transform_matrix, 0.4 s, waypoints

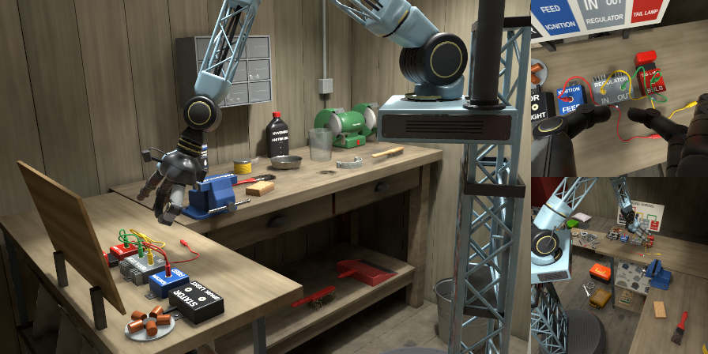R 666 452 128, 35 30 -89, 69 -72 3, 24, tips 0 -25 158, 30 125 157, 0 23 160, -30 125 157. Base. Camera 33 1384 510, 34 -91 -25, -94 -34 -4
matrix: 0.631 0.693 0.350 0.666 0.626 -0.721 0.297 0.452 0.458 0.032 -0.888 0.128; gripper: 0.024; thumb: 0.000 -0.025 0.158; index: 0.030 0.125 0.157; middle: 0.000 0.023 0.160; ring: -0.030 0.125 0.157
base: 0.000 0.000 0.000

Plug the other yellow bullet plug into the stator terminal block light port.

matrix: 0.364 0.926 0.099 0.721 0.921 -0.374 0.112 0.403 0.141 0.050 -0.989 0.129; thumb: 0.000 -0.026 0.157
